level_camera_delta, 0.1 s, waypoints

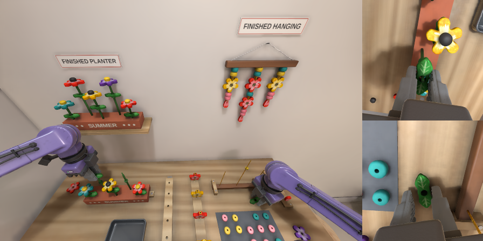R 345 614 222, -1 100 0, -29 0 96, 26. L -346 463 253, 4 100 1, 4 1 -100, 19. Base. Camera 644, 0 60 80, 100 0 0

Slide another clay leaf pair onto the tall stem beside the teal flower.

R499500500500502500500 L500499500500500500481 B500500500
